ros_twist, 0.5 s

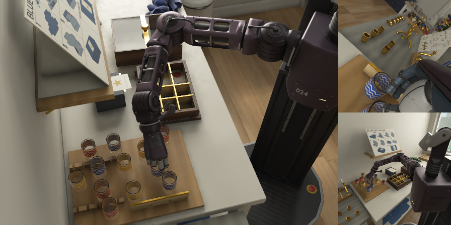R 463 -328 112, 3 4 -100, 72 70 5, 15, tips 12 26 104, 20 53 105, 5 53 105, -8 34 56, -18 33 50. Base. Camera 956 -32 1102, -54 -29 -79, -48 88 0

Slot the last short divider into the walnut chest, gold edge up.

twist: {linear: {x: 0.144, y: 0.074, z: -0.055}, angular: {x: 0.01, y: -0.02, z: 0.00}}
gripper: {position: 0.014}
thumb: {thumb_x: 0.000, thumb_y: 0.000, thumb_z: 0.000}
index: {index_x: 0.000, index_y: 0.000, index_z: 0.000}
middle: {middle_x: 0.000, middle_y: 0.000, middle_z: 0.000}
ring: {ring_x: 0.000, ring_y: 0.000, ring_z: 0.000}
little: {little_x: 0.000, little_y: 0.000, little_z: 0.000}
cmd_vel: {linear: {x: 0.000, y: 0.000}, angular: {z: 0.000}}
